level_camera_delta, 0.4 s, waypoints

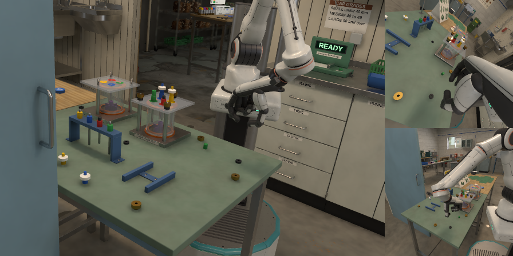R 230 466 1244, -1 100 2, -80 -2 60, 16, tips 24 40 154, 24 94 156, 9 62 105, -14 57 94, -30 55 84. Base. Camera 611, 4 37 93, 99 -11 0

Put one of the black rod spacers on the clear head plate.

R500644497499500498501t500500500i500500500m500500500r500500500l500500501 B500500500
